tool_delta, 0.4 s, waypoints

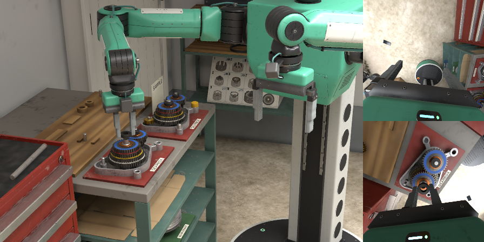R -183 718 1575, -1 100 1, 95 1 31, 31. L 203 530 1197, 0 100 0, -81 0 58, 110. Base. Camera 836, -1 40 92, 100 3 0

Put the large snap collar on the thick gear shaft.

R500500506500499500470 L500500500500500500500 B500500500
